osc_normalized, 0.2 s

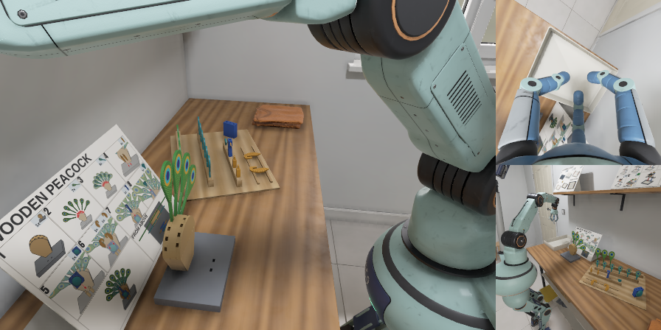R 520 416 341, 4 35 -94, 100 0 4, 32, tips 0 -24 147, 21 12 147, -20 12 147. Base. Camera 301 469 595, 9 -85 -52, -99 -11 2

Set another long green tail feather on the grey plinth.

[0.009, -0.119, 0.012, -0.012, -0.005, 0.014, 0.55, 0.000, 0.000, 0.000, 0.000, 0.000, 0.000, 0.000, 0.000, 0.000, 0.000, 0.000, 0.000]
